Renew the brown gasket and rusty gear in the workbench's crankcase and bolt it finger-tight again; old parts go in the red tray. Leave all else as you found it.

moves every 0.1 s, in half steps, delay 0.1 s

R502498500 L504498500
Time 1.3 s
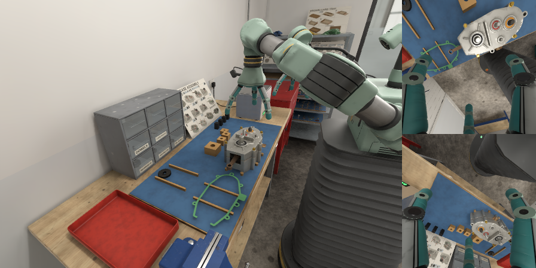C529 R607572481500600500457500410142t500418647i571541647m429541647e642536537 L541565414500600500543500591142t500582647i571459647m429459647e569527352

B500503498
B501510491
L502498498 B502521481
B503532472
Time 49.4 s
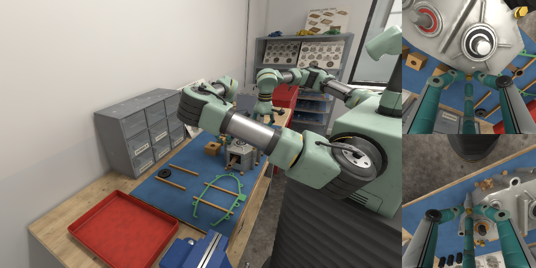C529 R568609456500600500401500489020t500482646i516509647m484509647e632556485 L523609435500600500555500416021t500518647i516491647m484490647e496544370

hold
hold
Rt500503500i496498500m504498500 Lt500495500i496502500m504503500
Rt500504500m504497500 Lt500494500i495503500m505503500
Rt500504500i495497500m504497500 Lt500494500m505503500
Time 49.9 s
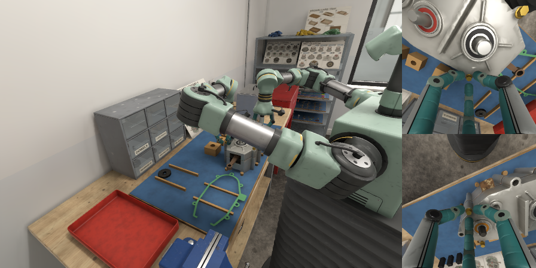C529 R568610456500600500401500489017t500483646i514508647m486509647e632557485 L522609435500600500555500416017t500516647i514492647m485491647e496544370

Rt500504500i495497500m505497500 Lt500494500i495503500m506503500
Rt500504500i495497500m505497500 Lt500499499i495503499m506503499
Rt500504501i499499500m505497500 Lt500500499i499500499m506503499
Rt500501499i496498498m503499498 Lt500495498i495503497m504503497
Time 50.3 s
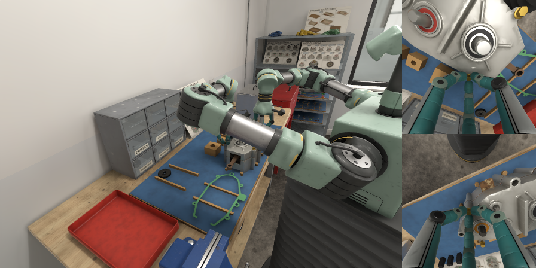C529 R568609456500600500401500489008t500487647i511506648m490506648e632557485 L522609435500600500555500416009t500513647i511494648m490494648e496544370

Rt500504497i492496495m506497495 Lt500492497i493504496m506504496
R502498498500492500500m506497496 L502498498500494500500t500493498i494503498m504502497
R502498500500450500500t500503498i494497496m504497497 L502498500500454500500t500495498
R502498500500402500500i495497497 L502498500500408500500i495504497e496520506
R502498500500366500500 L502498500500372500500m505503497
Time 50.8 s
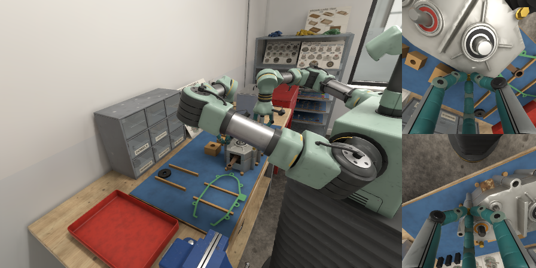C529 R568609456500600499403500475007t500488646i510506647m491505646e632555485 L522609435500600500565500424007t500512647i511494647m491494647e496545370

R502498500500354502500t500503499i494495497m505498498 L502498500500360500500t500494497i494503497m505504497
R502498500500350502500 L500498498500358500500
R504498500500350502500i496494497m505500499 L502498498500358500500m504505497
R504498500502350502500 L500498498500358502500i493501497
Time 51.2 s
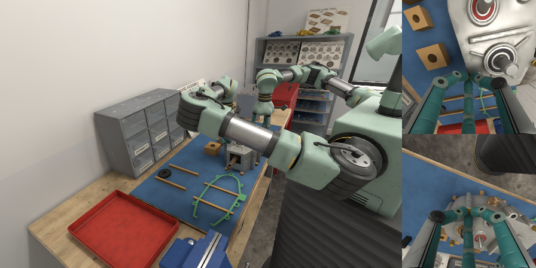C529 R568609456500600499446499416006t500488646i509507647m491504646e632552484 L523609435500600500599500484006t500511647i511496647m492494647e495548370

R504498500502350500500i496493497 L502498500500358502500
R502498500502348500500m505499498 L500498500500358502500
R502500500500348500500 L502498500500358500500
R502500502500348500500m506499497 L500498498500356500500e494530504
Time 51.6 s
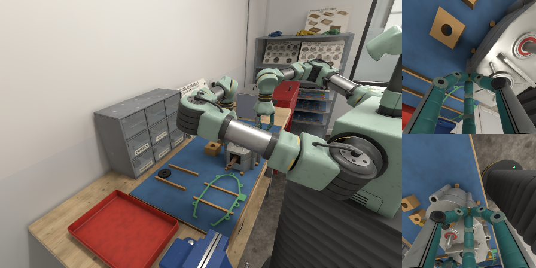C529 R568609456500600500531500405005t500489646i509506646m491505647e633547483 L523609435500600500578500563006t500511647i510496646m491494646e494551371

R502500502500350502500 L502498498500356500500i495501498m505505497
R502500502500350502500 L502498500500356500500
R502500500500350502500 L502498500500358500500
R502500500502350500500 L500498500500358500500
